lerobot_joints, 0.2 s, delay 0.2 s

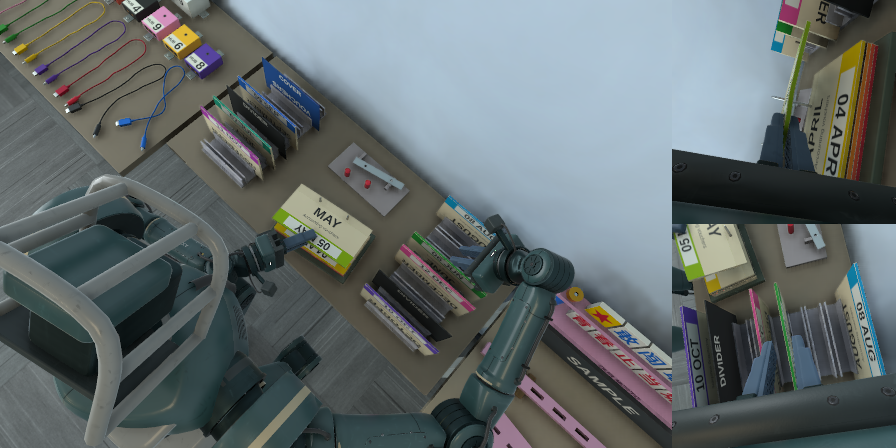R joints 65 46 -43 78 94 -101 118, 528 -264 947, -1 50 -87, 100 1 0, 20. L joints 10 31 -73 130 -58 -60 166, 362 8 855, 93 -35 -9, -11 -2 -99, 5. Torso joints 326. Base. Camera 161 -211 1807, 26 20 -95, 69 -72 4
{"right_j1.pos": 65.1, "right_j2.pos": 46.3, "right_j3.pos": -42.9, "right_j4.pos": 78.0, "right_j5.pos": 94.3, "right_j6.pos": -100.8, "right_j7.pos": 117.8, "right_grip.pos": 18, "left_j1.pos": 10.0, "left_j2.pos": 30.9, "left_j3.pos": -72.9, "left_j4.pos": 129.7, "left_j5.pos": -57.9, "left_j6.pos": -60.0, "left_j7.pos": 166.3, "left_grip.pos": 4, "t1.pos": 325.5, "forward.pos": 0.0, "left.pos": 0.0, "turn_left.pos": 0.0}

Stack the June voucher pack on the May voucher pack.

{"right_j1.pos": 63.8, "right_j2.pos": 46.7, "right_j3.pos": -42.8, "right_j4.pos": 78.5, "right_j5.pos": 94.2, "right_j6.pos": -99.6, "right_j7.pos": 117.5, "right_grip.pos": 18, "left_j1.pos": 8.4, "left_j2.pos": 30.6, "left_j3.pos": -71.7, "left_j4.pos": 128.8, "left_j5.pos": -59.0, "left_j6.pos": -58.4, "left_j7.pos": 166.7, "left_grip.pos": 0, "t1.pos": 325.4, "forward.pos": 0.0, "left.pos": 0.2, "turn_left.pos": 0.0}
